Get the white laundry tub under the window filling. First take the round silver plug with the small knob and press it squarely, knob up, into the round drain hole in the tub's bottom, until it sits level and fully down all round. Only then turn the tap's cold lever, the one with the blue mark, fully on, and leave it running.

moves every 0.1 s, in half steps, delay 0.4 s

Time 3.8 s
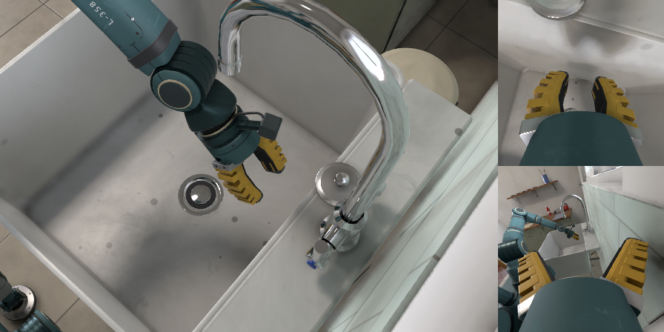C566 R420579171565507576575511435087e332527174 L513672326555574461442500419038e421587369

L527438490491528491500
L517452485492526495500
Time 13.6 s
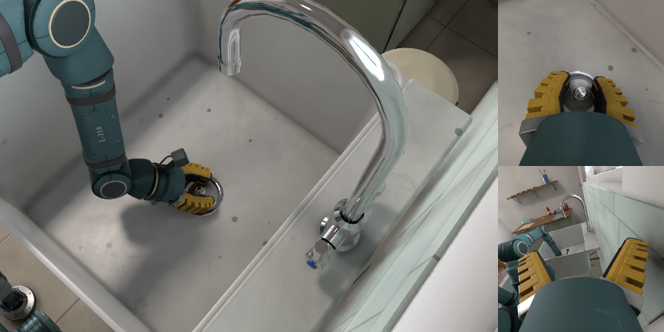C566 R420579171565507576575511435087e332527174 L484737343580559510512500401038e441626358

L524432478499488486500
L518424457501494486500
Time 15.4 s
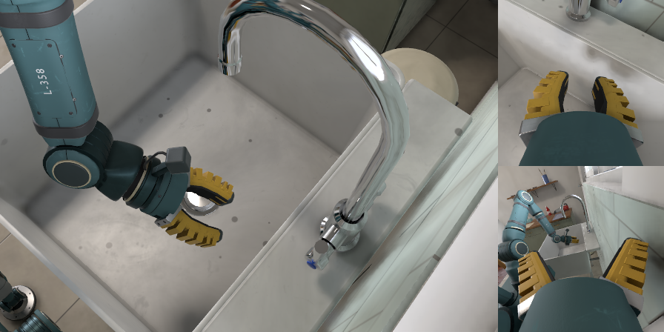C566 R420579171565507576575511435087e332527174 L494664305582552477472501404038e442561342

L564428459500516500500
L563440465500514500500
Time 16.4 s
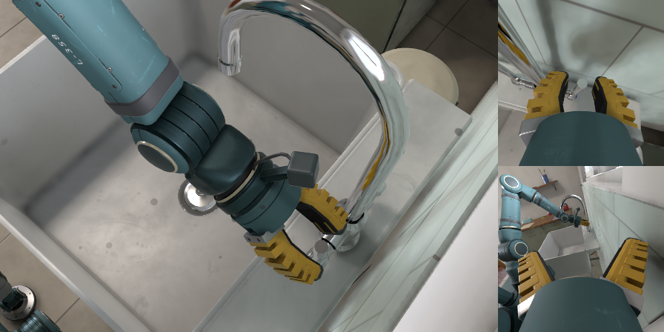C566 R420579171565507576575511435087e332527174 L523633286573554458450500414038e436543329

hold
L500500500500500500462
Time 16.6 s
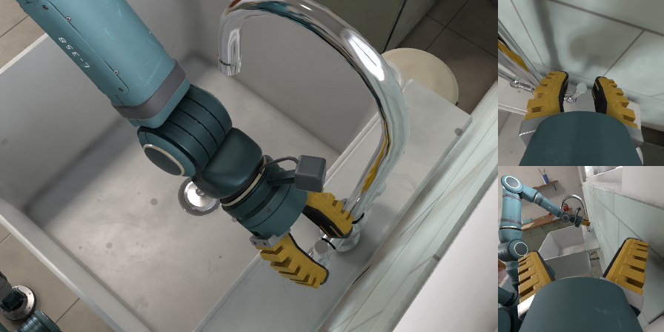C566 R420579171565507576575511435087e332527174 L524633285572554458449500414038e437544329

hold
L502500502
hold
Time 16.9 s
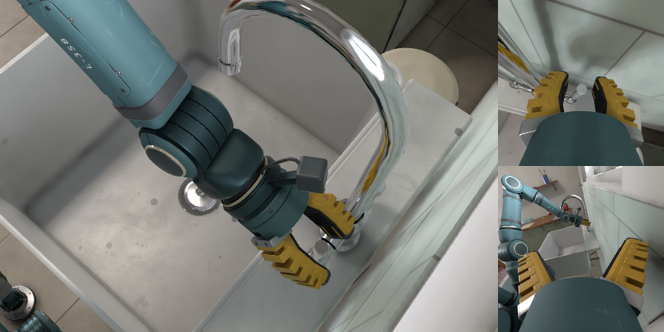C566 R420579171565507576575511435087e332527174 L524633285573554458449500414038e437544329

hold
hold
hold
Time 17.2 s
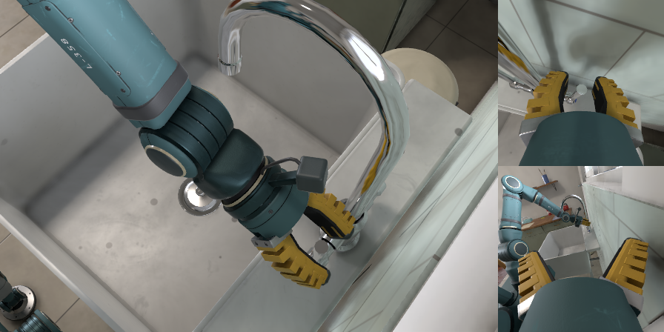C566 R420579171565507576575511435087e332527174 L524633285573554458449500414038e437544329

hold
hold
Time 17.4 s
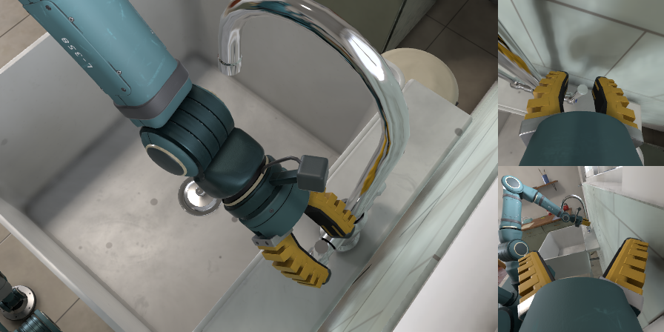C566 R420579171565507576575511435087e332527174 L524633286573554458449500414038e437544329

hold
hold
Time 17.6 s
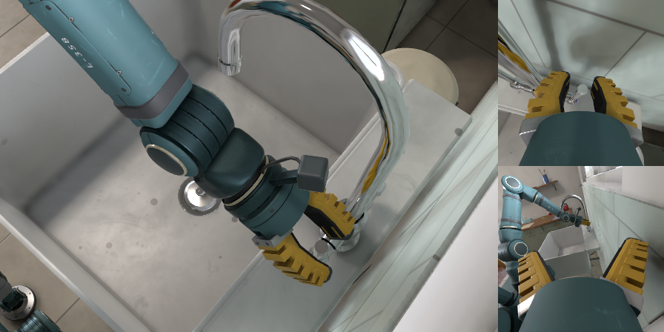C566 R420579171565507576575511435087e332527174 L524633285573554458449500414013e437544329

hold
L493504507
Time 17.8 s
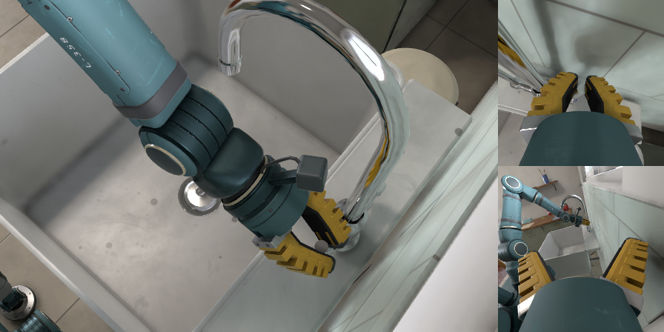C566 R420579171565507576575511435087e332527174 L524633286573554458449500414011e437544329

L485504515
L474508524
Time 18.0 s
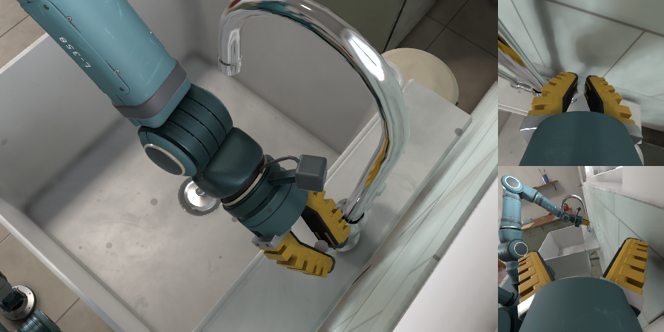C566 R420579171565507576575511435087e332527174 L524633286573554458449500414011e437544329

L469514529
L467522531
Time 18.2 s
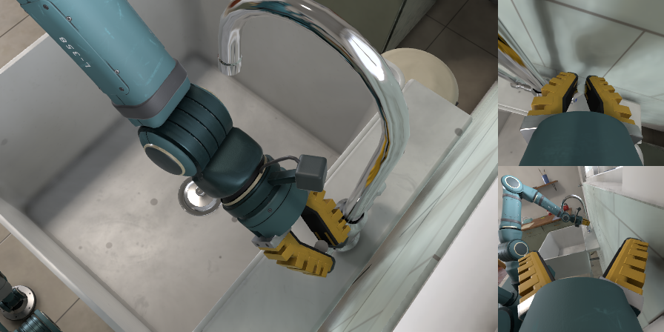C566 R420579171565507576575511435087e332527174 L523633286573554457449500414010e436544329

L467528529
L469532527
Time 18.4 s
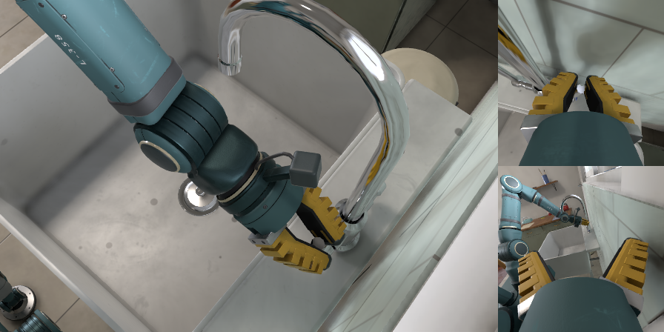C566 R420579171565507576575511435087e332527174 L521633287573553457449500414010e435543329

L471538528
L476542524e506522525
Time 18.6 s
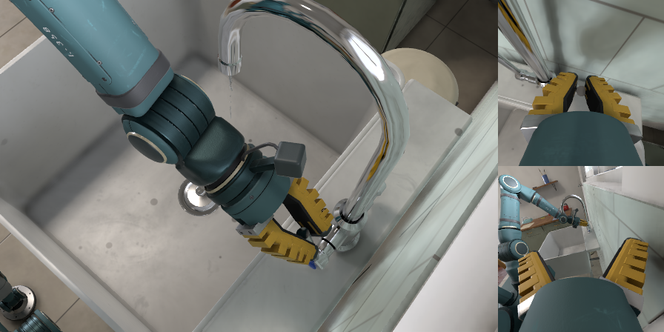C566 R420579171565507576575511435087e332527174 L518635290573553457449500414010e434542330

L480544520
L484546517
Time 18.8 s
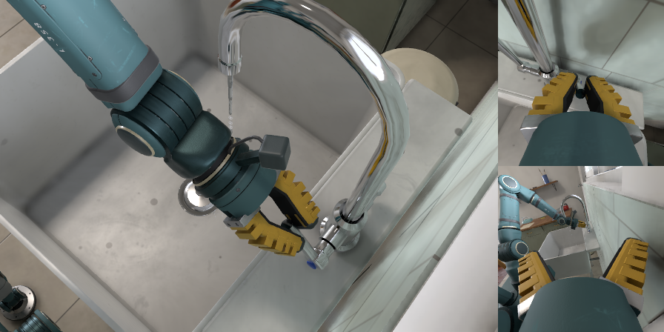C566 R420579171565507576575511435087e332527174 L515636292573553457449500414010e433542331

L489544513
L493538509
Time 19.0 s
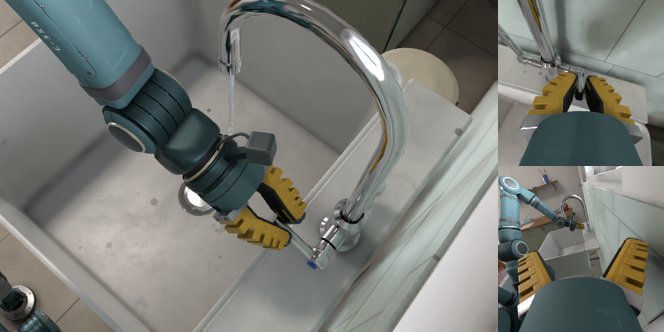C566 R420579171565507576575511435087e332527174 L513640294573553457449500414010e433543332

L495532508
L497528506
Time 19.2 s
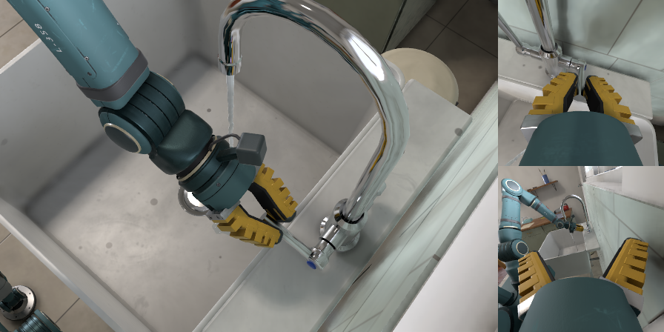C566 R420579171565507576575511435087e332527174 L510645296573553457449500414010e435547336

L497530506
L497532508
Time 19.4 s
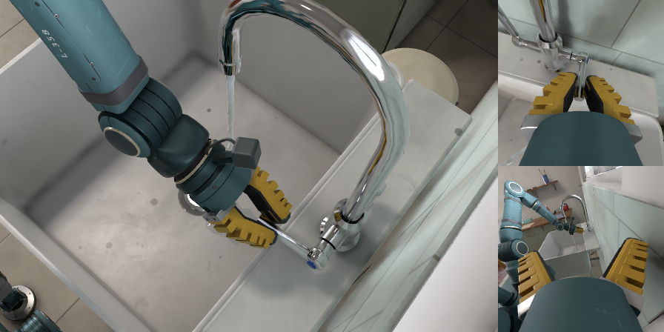C566 R420579171565507576575511435087e332527174 L510649297573553457449500414010e436549337

hold
hold
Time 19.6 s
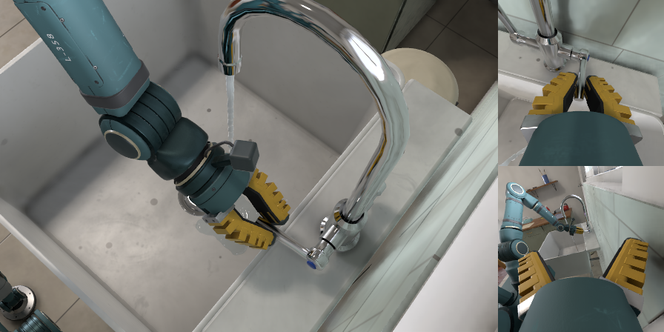C566 R420579171565507576575511435087e332527174 L510649297573553457449501414010e437550337

hold
L502502500500500500500
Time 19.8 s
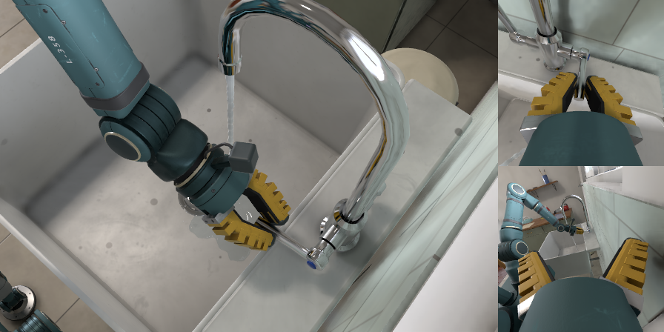C566 R420579171565507576575511435087e332527174 L509651297573553457449500414008e438552338

hold
hold
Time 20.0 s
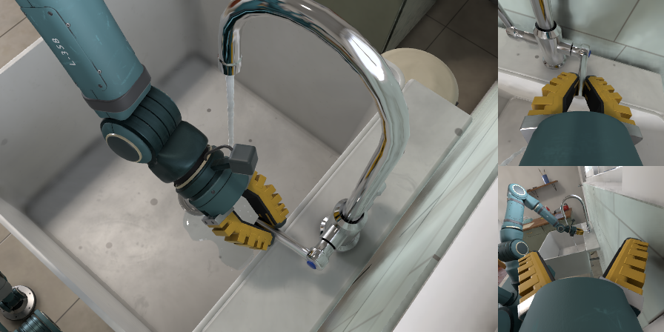C566 R420579171565507576575511435087e332527174 L509651297573553457449501414007e438552338

hold
L500500500500500500500
